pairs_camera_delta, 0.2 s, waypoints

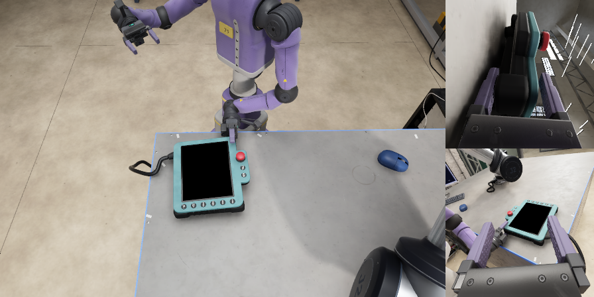R -241 -322 993, 57 71 -42, -82 51 -26, 68. L 35 -12 1127, 1 82 -58, -7 -58 -81, 51. Camera 952, 0 -58 -81

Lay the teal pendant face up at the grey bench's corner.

R: position x=+0 y=+0 z=+0 rotation rx=+0.0 ry=-0.1 rz=+0.0 | L: position x=+0 y=-3 z=-2 rotation rx=+1.0 ry=+0.3 rz=+0.4 grip=+17
